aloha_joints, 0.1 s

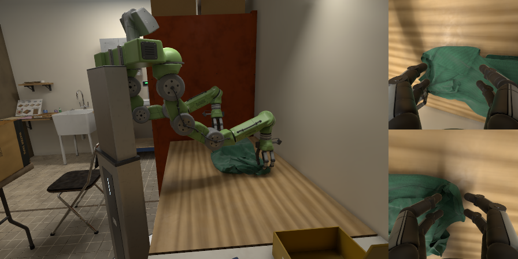R joints 25 15 29 64 127 139 -137, 527 -407 55, 1 0 -100, -53 -85 -1, 42, tips 19 -29 146, 18 29 146, -18 29 147, -18 -29 147. L joints -28 14 68 30 78 -151 -32, 492 -96 186, -16 -20 -97, 60 76 -26, 100, tips 18 58 147, 18 -58 147, -18 -57 147, -18 58 147. Torso joints 713. Base. Camera -421 -941 533, 63 74 -25, 75 -66 -5
[-0.492, 0.247, 1.186, 0.525, 1.370, -2.628, -0.551, 0.79, 0.018, 0.058, 0.147, 0.018, -0.058, 0.147, -0.018, -0.057, 0.147, -0.018, 0.058, 0.147, 0.443, 0.268, 0.513, 1.121, 2.223, 2.424, -2.385, 0.34, 0.019, -0.029, 0.146, 0.018, 0.029, 0.146, -0.018, 0.029, 0.147, -0.018, -0.029, 0.147, 0.713, 0.000, 0.000, 0.000]

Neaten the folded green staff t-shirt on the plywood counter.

[-0.492, 0.248, 1.186, 0.525, 1.370, -2.627, -0.551, 0.79, 0.018, 0.058, 0.147, 0.018, -0.058, 0.147, -0.018, -0.058, 0.147, -0.018, 0.058, 0.147, 0.422, 0.273, 0.547, 1.105, 2.178, 2.476, -2.405, 0.35, 0.019, -0.030, 0.147, 0.018, 0.030, 0.146, -0.018, 0.030, 0.146, -0.018, -0.030, 0.147, 0.713, 0.000, 0.000, 0.000]
